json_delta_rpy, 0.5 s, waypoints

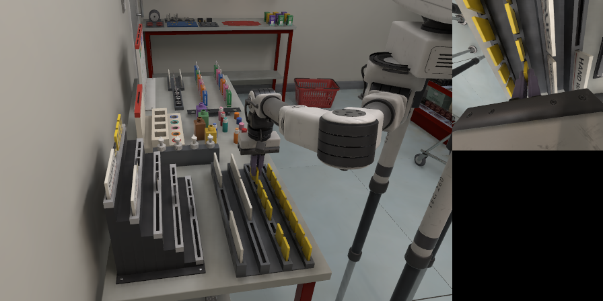R 548 -28 77, 0 -1 -100, 98 22 0, 5. Base. Camera 610 822 656, 3 -86 -52, -100 -5 3

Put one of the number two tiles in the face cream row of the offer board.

{"arm": {"position": {"x": 144.6, "y": 56.0, "z": 108.5}, "rotation": {"roll": 0.0, "pitch": 0.1, "yaw": 0.0}, "grip": 0.00}, "base": {"forward": -0.1, "left": 0.0, "turn_left": 0.0}}
